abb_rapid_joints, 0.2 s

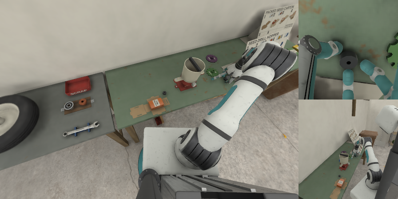R joints 38 50 74 4 49 -28, 602 -414 868, 12 -3 -99, 97 -21 12, 39, tips 0 -27 146, 111 -36 131, 16 22 146, -16 22 147, -111 -36 131. Torso joints 653. Base. Camera 8 185 1581, 48 1 -88, 2 -100 0
MoveAbsJ [38.4,50.4,74.0,3.6,49.2,-28.4], vmax, fine, tool0;
g_MoveTo 38.7;
Set_thumb [0.0,-27.2,146.3];
Set_index [111.2,-35.9,130.8];
Set_middle [16.5,22.3,146.5];
Set_ring [-16.0,21.9,146.8];
Set_little [-110.7,-36.0,131.2];
Set_torso [652.7];
Set_base [0.0,0.0,0.0];

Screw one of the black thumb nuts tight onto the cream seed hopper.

MoveAbsJ [38.4,50.4,74.1,3.7,49.1,-28.4], vmax, fine, tool0;
g_MoveTo 29.9;
Set_thumb [0.0,-23.5,146.2];
Set_index [113.2,-36.4,128.6];
Set_middle [13.5,18.3,146.4];
Set_ring [-13.2,18.1,146.7];
Set_little [-112.4,-36.9,129.5];
